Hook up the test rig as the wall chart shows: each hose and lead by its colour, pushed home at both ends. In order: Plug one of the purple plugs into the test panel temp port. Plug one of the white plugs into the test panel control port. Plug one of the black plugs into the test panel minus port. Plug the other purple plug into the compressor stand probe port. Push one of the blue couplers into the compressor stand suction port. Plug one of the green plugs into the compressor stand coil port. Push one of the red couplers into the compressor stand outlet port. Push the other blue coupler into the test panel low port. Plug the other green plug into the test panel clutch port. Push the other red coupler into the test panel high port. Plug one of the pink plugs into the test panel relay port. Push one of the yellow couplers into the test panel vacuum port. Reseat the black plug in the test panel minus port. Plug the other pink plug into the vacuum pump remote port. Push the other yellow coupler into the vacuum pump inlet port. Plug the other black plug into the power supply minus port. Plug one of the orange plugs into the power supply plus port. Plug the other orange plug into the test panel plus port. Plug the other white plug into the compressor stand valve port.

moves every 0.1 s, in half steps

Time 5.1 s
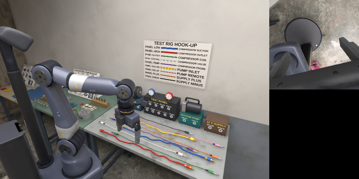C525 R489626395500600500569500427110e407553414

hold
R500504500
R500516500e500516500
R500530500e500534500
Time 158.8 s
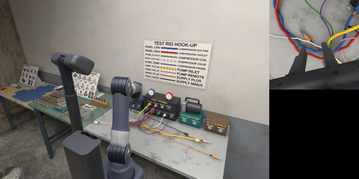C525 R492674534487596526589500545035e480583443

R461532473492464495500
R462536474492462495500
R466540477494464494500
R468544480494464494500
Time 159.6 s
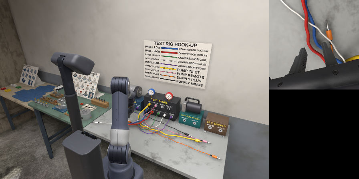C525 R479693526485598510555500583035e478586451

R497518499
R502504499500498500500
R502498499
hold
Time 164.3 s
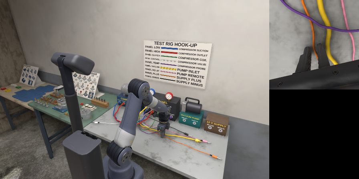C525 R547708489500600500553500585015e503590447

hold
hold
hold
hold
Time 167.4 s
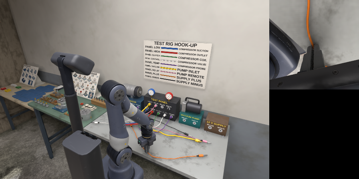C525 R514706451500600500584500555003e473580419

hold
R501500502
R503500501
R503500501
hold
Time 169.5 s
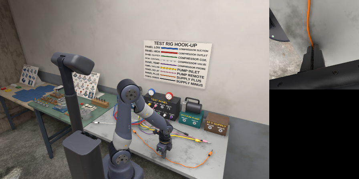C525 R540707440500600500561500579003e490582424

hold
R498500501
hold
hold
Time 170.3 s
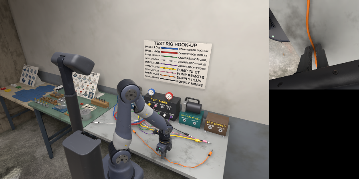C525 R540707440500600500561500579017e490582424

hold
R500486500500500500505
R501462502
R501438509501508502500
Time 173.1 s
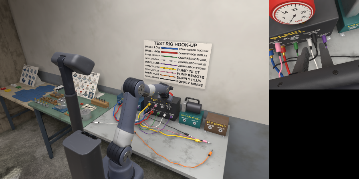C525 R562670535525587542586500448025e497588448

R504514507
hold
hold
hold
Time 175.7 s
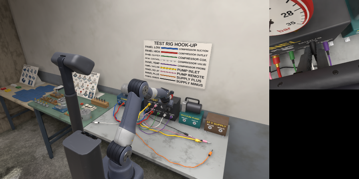C525 R565681540527587542585500447013e502592455

R496500491
R493498485
R488498477
R483498470
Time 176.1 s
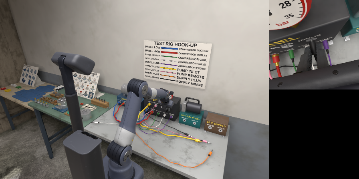C525 R564681538527586543585500447013e501592454

R481498467
R480498465
R482496469
R488486467502502499500
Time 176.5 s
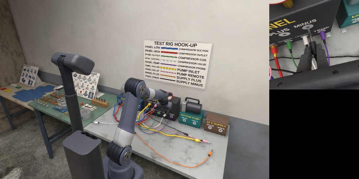C525 R561681532527587542584500446013e498589450

R493472464503504498500
R503448457508508495500
R515426453514514489500
R523416454519518485500
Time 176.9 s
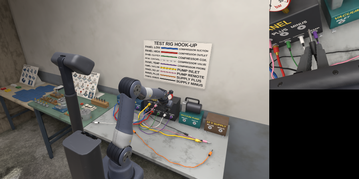C525 R562668523536581547580500440013e491584440

R531414459521520484500
R538414463521522481500
R542414468520522480500
R547414470519520481500
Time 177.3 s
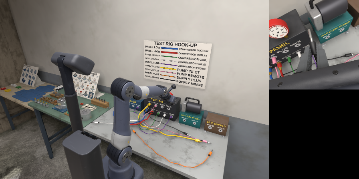C525 R570650515553567551569500428013e483581429

R553414471517520482500
R555418474514518481500
R559418477514518481500
R562420479514518481500
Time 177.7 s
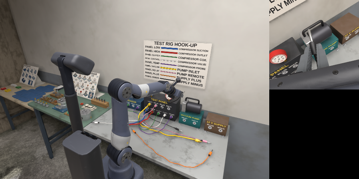C525 R580634510567555550560500420013e480581426

R565420482514518481500
R566426488511516481500
R570428491511514481500
R575426495511514481500
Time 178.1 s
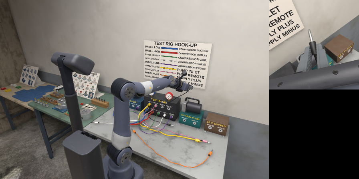C525 R597616508580539546549500413013e484581428

R572428497510514482500
R572428497509514480500
R570434498509512480500
R557448499509508485500
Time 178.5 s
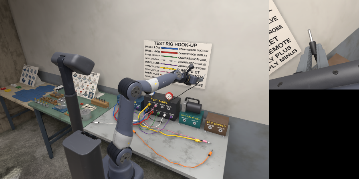C525 R612601507588525540541500409013e491583433

R536466501505506490500
R516480499
hold
R501498497502500499500
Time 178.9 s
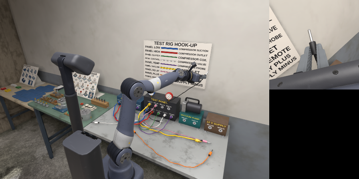C525 R616598507590521538539499408013e494584435

hold
hold
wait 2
R497500499
hold
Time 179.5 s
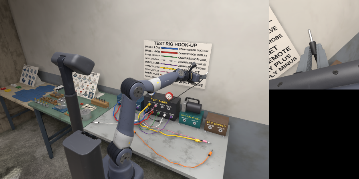C525 R616598507590521538539500408013e494584435

hold
R500498500
hold
hold
R511494488
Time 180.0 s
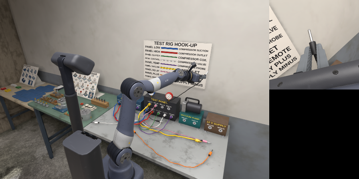C525 R616598508590521538539500408013e494584435

R524486475500502500500
R537480465501504497500
R543476460502506496500
R548476457502506496500
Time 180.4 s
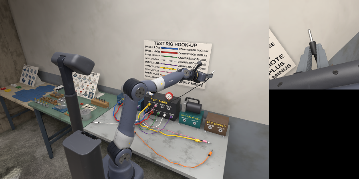C525 R624594500591519536537500407013e497585435

R547478458501504497500
R541480464501504497500
R530482473501502497500
R516488485
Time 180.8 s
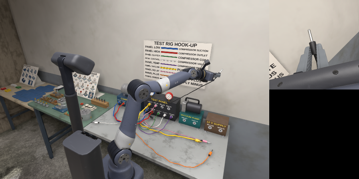C525 R632591494592518534535500406013e502586435

R505494492
hold
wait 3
R500496496
R500492493
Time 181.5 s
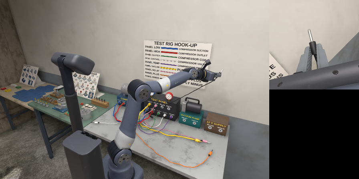C525 R632590493592518534535500406013e502586434

R502490492501502497500
R502488492
R502488492
R501488490
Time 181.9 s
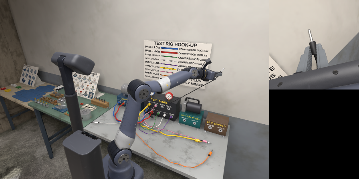C525 R633588492593517534534500406013e502586434

R501490490
R501488490
R502488492501502497500
R502488492
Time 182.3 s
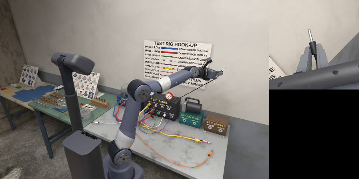C525 R633587490593517533534500406013e502586434

R502490492
R502488489
R501488490501500497500
R501488490
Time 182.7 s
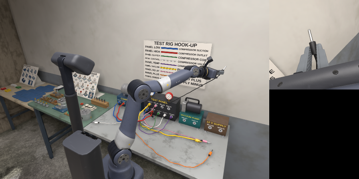C525 R633584489593515533533500406013e502586433

R501488490
R502490492
R502490492
R502488492
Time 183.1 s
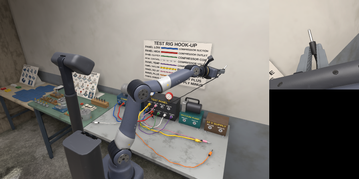C525 R633583487593515533533500406013e502586433

R501488490501502497500
R501488490
R499492491
R499490491
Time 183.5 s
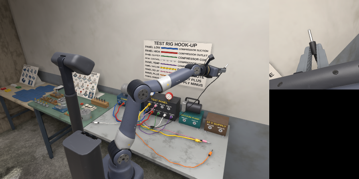C525 R634580485594514532533500405013e502585432

R500490493
R500490493
R500492493502500499500
R497490492
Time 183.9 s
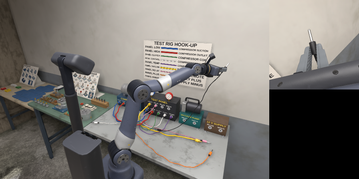C525 R634578484594513532533500405013e502585432

R497490492
R499488491499500498500
R499488491
R499490491
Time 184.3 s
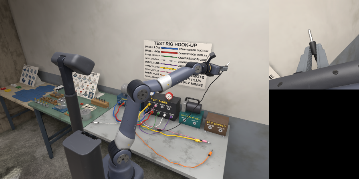C525 R634576482594513532533500406013e501585431

R499490491502502499500
R499490491
R499490491
R499490491
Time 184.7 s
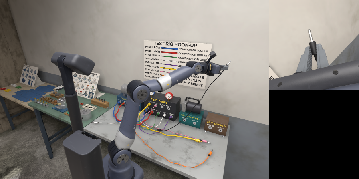C525 R634574481594512532532500405013e501585431

R498490494
R498488494
R497488492501500497500
R499490491
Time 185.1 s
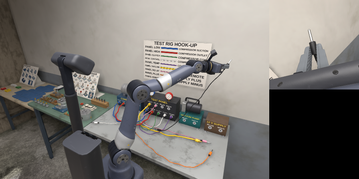C525 R634572479594512532532500405013e501585430

R499490491
R499490491
R497490492
R497488492
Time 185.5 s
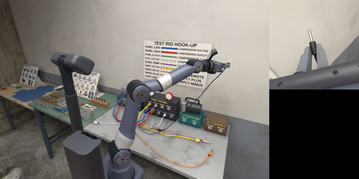C525 R633571478594511532532500405013e501585430

R498490494
hold
R499500498500502500500
hold
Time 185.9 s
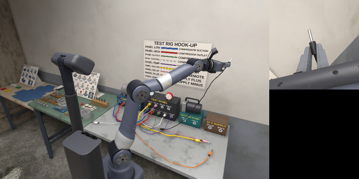C525 R633569477594511531531500405013e501585430

hold
hold
hold
hold
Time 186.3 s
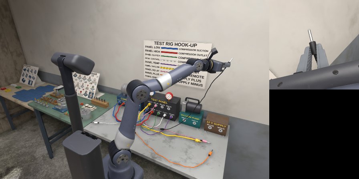C525 R633569477594511531531500405013e501585430

hold
hold
hold
hold
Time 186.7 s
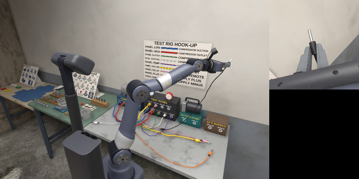C525 R633569477594511531531500405013e501585430

hold
hold
hold
hold
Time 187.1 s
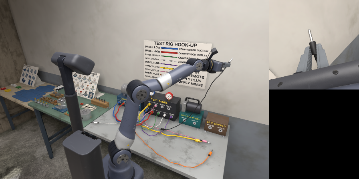C525 R633569477594511531531500405013e501585430

R490484492
R480470487
R468456480
R463452476
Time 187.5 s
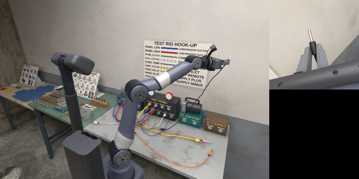C525 R630565475594511531531500405013e498584429

R458448472500502500500
R457448470
R458452472499502503500
R457454470
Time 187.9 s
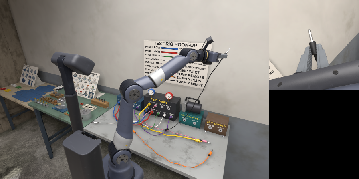C525 R621553469595512530530500405013e492582426

R456454469
R455456467498502501500
R455456467
R455458467499502503500
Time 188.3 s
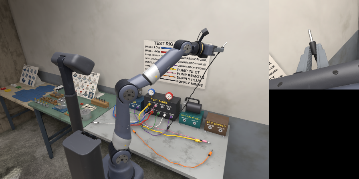C525 R612545463595513529529500404013e486581423

R456462464
R453464464
R452466462500502500500
R451470458
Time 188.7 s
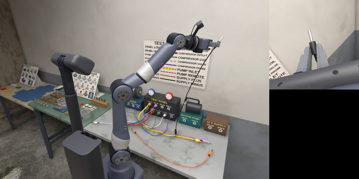C525 R601536454595514528528500404013e481580421

R453474457
R456478457
R468486468
R481492481
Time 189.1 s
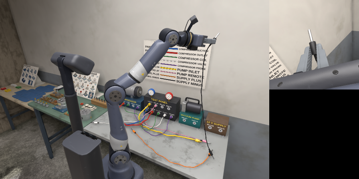C525 R591531445595514528528500404013e474580419

hold
R499498498
R502500499
hold
